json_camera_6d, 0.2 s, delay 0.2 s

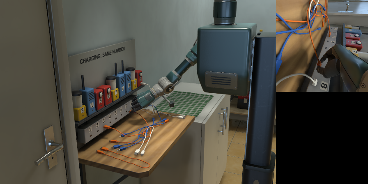R -26 101 1588, -68 51 53, -47 25 -85, 5, tips 17 32 124, 16 60 125, 7 46 62, -10 43 56, -22 42 51. Base. Camera 625, -3 -96 -29
{"arm": {"position": [-0.026, 0.101, 1.588], "rotation": [0.558, 0.827, -0.071, -0.471, 0.245, -0.847], "gripper": 0.005, "thumb": [0.017, 0.032, 0.124], "index": [0.016, 0.060, 0.125], "middle": [0.007, 0.046, 0.062], "ring": [-0.010, 0.043, 0.056], "little": [-0.022, 0.042, 0.051]}, "base": [0.000, 0.000, 0.000]}

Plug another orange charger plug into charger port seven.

{"arm": {"position": [-0.030, 0.100, 1.588], "rotation": [0.660, 0.745, 0.096, -0.327, 0.400, -0.856], "gripper": 0.000, "thumb": [0.017, 0.046, 0.120], "index": [0.018, 0.047, 0.121], "middle": [0.007, 0.046, 0.063], "ring": [-0.011, 0.043, 0.055], "little": [-0.022, 0.042, 0.051]}, "base": [0.000, 0.000, 0.000]}
